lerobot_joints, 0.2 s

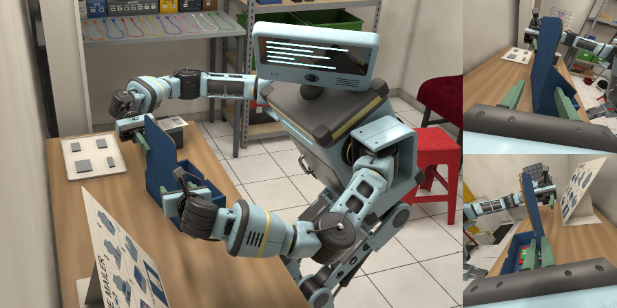R joints 124 36 -83 69 -22 65 -76, 619 -77 165, -10 96 -25, 99 11 0, 7. L joints 111 36 -59 66 140 -78 111, 621 133 161, -11 -96 -27, -99 11 0, 60. Torso joints 301. Base. Camera 1007 1170 917, -40 -77 -51, -90 44 3
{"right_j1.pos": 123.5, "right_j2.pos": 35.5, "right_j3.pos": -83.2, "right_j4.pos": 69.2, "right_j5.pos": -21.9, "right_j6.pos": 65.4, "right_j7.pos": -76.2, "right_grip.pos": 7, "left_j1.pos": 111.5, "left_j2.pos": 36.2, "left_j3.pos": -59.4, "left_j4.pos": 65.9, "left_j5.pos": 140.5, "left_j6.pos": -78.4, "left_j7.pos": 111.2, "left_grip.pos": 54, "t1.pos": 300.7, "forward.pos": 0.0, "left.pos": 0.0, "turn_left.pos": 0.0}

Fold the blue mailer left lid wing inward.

{"right_j1.pos": 123.6, "right_j2.pos": 35.7, "right_j3.pos": -83.3, "right_j4.pos": 69.9, "right_j5.pos": -22.1, "right_j6.pos": 64.2, "right_j7.pos": -75.8, "right_grip.pos": 0, "left_j1.pos": 111.1, "left_j2.pos": 34.7, "left_j3.pos": -59.7, "left_j4.pos": 69.1, "left_j5.pos": 139.0, "left_j6.pos": -74.3, "left_j7.pos": 113.6, "left_grip.pos": 54, "t1.pos": 300.7, "forward.pos": 0.0, "left.pos": 0.0, "turn_left.pos": 0.0}
